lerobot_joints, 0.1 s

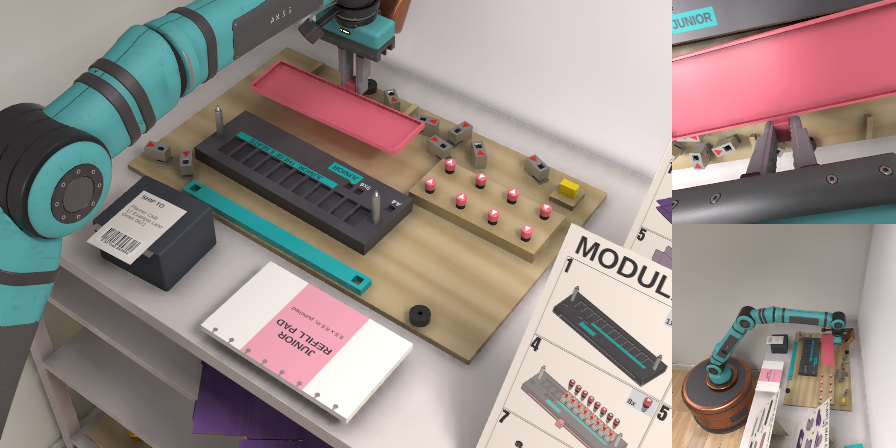R joints 5 31 62 0 86 -3, 959 -78 907, 1 0 -100, 4 100 0, 16. Camera -62 -721 1820, 59 39 -71, 55 -84 -1
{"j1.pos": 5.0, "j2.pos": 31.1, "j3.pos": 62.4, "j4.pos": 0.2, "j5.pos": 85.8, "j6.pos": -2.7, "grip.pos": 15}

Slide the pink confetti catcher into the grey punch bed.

{"j1.pos": 6.6, "j2.pos": 30.9, "j3.pos": 63.3, "j4.pos": 0.2, "j5.pos": 85.2, "j6.pos": -1.6, "grip.pos": 8}
